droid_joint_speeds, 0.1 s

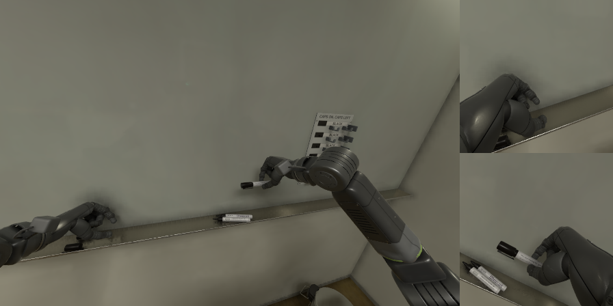R joints 78 54 -28 113 52 -81 40, 605 -277 977, 40 15 -91, 92 -1 40, 3, tips 16 35 124, 16 60 126, 7 45 62, -10 43 56, -22 42 51. L joints 59 42 -26 107 53 -61 42, 637 178 856, 26 -53 -81, -95 1 -31, 12, tips 15 -27 124, 15 -66 125, 7 -44 74, -10 -40 66, -21 -39 59. Torso joints 123. Base. Head -17 6. Camera 225 -27 1231, 89 -29 -35, -28 -96 8

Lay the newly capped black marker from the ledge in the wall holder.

[-0.27, 0.50, 0.45, -0.09, 0.37, 0.45, -0.39, 1.00, 0.000, 0.000, 0.000, 0.000, 0.000, 0.000, 0.000, 0.000, 0.000, 0.000, 0.000, 0.000, 0.000, 0.000, 0.000, 0.00, 0.00, 0.00, 0.00, 0.00, 0.00, 0.00, 0.87, 0.000, 0.000, 0.000, 0.000, 0.000, 0.000, 0.000, 0.000, 0.000, 0.000, 0.000, 0.000, 0.000, 0.000, 0.000, 0.000, 0.000, 0.000, 0.00, 0.00, 0.00]
